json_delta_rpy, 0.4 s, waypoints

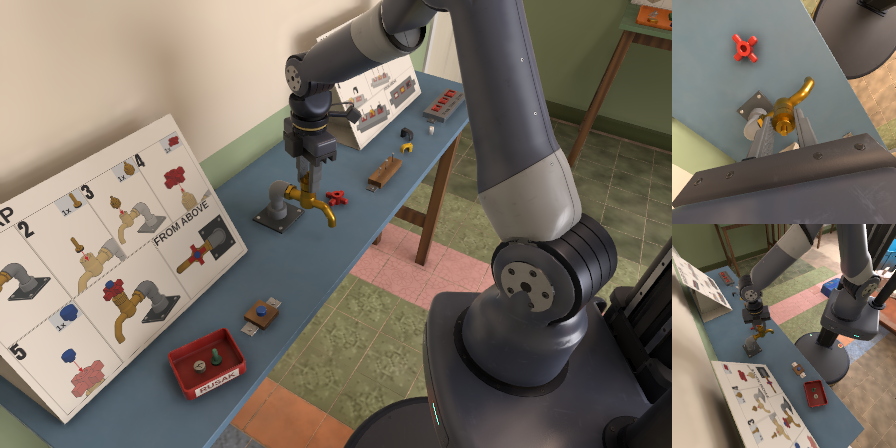R 369 -358 129, 0 0 -100, -59 81 0, 30. Camera 352 394 686, -4 -75 -66, -100 1 6

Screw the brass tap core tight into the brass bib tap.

{"arm": {"position": {"x": 0.2, "y": -0.3, "z": -0.4}, "rotation": {"roll": 0.4, "pitch": -0.3, "yaw": -49.5}, "grip": 0.00}}
